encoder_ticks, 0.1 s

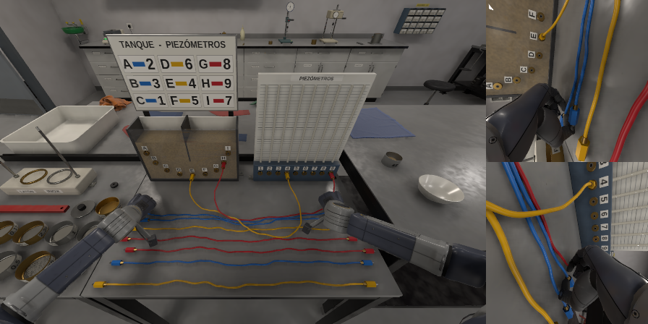R joints 61 69 -114 94 9 -62 44, 533 -352 1, 12 -60 -79, 98 19 1, 7, tips 17 31 106, 18 63 108, 6 43 74, -10 40 66, -22 39 60. L joints 80 54 -103 95 12 -45 4, 526 390 -1, 25 56 -79, -91 41 0, 0, tips 18 -37 104, 19 -58 105, 6 -43 71, -10 -40 63, -21 -39 57. Torso joints 553. Base. Head 0 41. Camera 116 0 622, 75 0 -66, 0 -100 0
2741,2831,746,3121,2152,1337,2546,7,17,31,106,18,63,108,6,43,74,-10,40,66,-22,39,60,2964,2661,872,3128,2183,1534,2091,0,18,-37,104,19,-58,105,6,-43,71,-10,-40,63,-21,-39,57,553,0,0,2048,2048,2517

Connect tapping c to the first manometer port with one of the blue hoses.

2739,2830,744,3118,2155,1338,2545,6,17,31,107,18,62,108,6,43,74,-10,40,66,-21,39,59,2963,2661,872,3127,2182,1533,2092,0,18,-37,105,19,-57,106,6,-43,68,-10,-40,61,-20,-40,54,553,0,0,2048,2046,2517
